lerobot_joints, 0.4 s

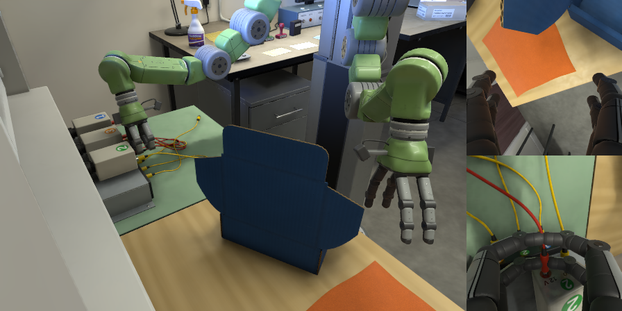R joints 0 36 10 59 157 132 49, 626 -91 88, -3 42 -91, 3 91 42, 0, tips 19 -5 129, 18 4 129, -18 10 129, -18 -10 129. L joints 50 -25 69 85 127 139 135, 351 519 175, 22 26 -94, -48 -81 -34, 126, tips 18 74 147, 18 -74 147, -18 -74 147, -18 74 147. Torso joints 673. Base. Camera 838 744 619, -44 -71 -55, -84 54 -2
{"right_j1.pos": 0.0, "right_j2.pos": 36.4, "right_j3.pos": 9.9, "right_j4.pos": 58.6, "right_j5.pos": 157.4, "right_j6.pos": 132.4, "right_j7.pos": 49.5, "right_grip.pos": 0, "right_thumb_x.pos": 19.0, "right_thumb_y.pos": -5.1, "right_thumb_z.pos": 129.1, "right_index_x.pos": 18.4, "right_index_y.pos": 4.3, "right_index_z.pos": 129.1, "right_middle_x.pos": -18.4, "right_middle_y.pos": 10.3, "right_middle_z.pos": 129.0, "right_ring_x.pos": -18.4, "right_ring_y.pos": -9.9, "right_ring_z.pos": 129.0, "left_j1.pos": 50.1, "left_j2.pos": -25.1, "left_j3.pos": 68.8, "left_j4.pos": 84.8, "left_j5.pos": 126.8, "left_j6.pos": 139.0, "left_j7.pos": 135.4, "left_grip.pos": 100, "left_thumb_x.pos": 18.4, "left_thumb_y.pos": 74.0, "left_thumb_z.pos": 146.6, "left_index_x.pos": 18.4, "left_index_y.pos": -74.1, "left_index_z.pos": 146.5, "left_middle_x.pos": -18.4, "left_middle_y.pos": -74.1, "left_middle_z.pos": 146.5, "left_ring_x.pos": -18.4, "left_ring_y.pos": 74.1, "left_ring_z.pos": 146.5, "t1.pos": 673.1, "forward.pos": 0.0, "left.pos": 0.0, "turn_left.pos": 0.0}

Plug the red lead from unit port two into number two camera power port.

{"right_j1.pos": -0.1, "right_j2.pos": 41.7, "right_j3.pos": 6.9, "right_j4.pos": 53.2, "right_j5.pos": 160.1, "right_j6.pos": 127.5, "right_j7.pos": 51.3, "right_grip.pos": 0, "right_thumb_x.pos": 18.8, "right_thumb_y.pos": 11.9, "right_thumb_z.pos": 116.0, "right_index_x.pos": 18.4, "right_index_y.pos": -22.1, "right_index_z.pos": 107.1, "right_middle_x.pos": -18.4, "right_middle_y.pos": -16.6, "right_middle_z.pos": 109.0, "right_ring_x.pos": -18.4, "right_ring_y.pos": 16.1, "right_ring_z.pos": 107.7, "left_j1.pos": 49.7, "left_j2.pos": -24.7, "left_j3.pos": 68.6, "left_j4.pos": 84.4, "left_j5.pos": 126.6, "left_j6.pos": 138.9, "left_j7.pos": 135.8, "left_grip.pos": 100, "left_thumb_x.pos": 18.4, "left_thumb_y.pos": 74.0, "left_thumb_z.pos": 146.6, "left_index_x.pos": 18.4, "left_index_y.pos": -74.1, "left_index_z.pos": 146.5, "left_middle_x.pos": -18.4, "left_middle_y.pos": -74.1, "left_middle_z.pos": 146.5, "left_ring_x.pos": -18.4, "left_ring_y.pos": 74.1, "left_ring_z.pos": 146.5, "t1.pos": 673.1, "forward.pos": -0.3, "left.pos": 0.0, "turn_left.pos": 0.0}
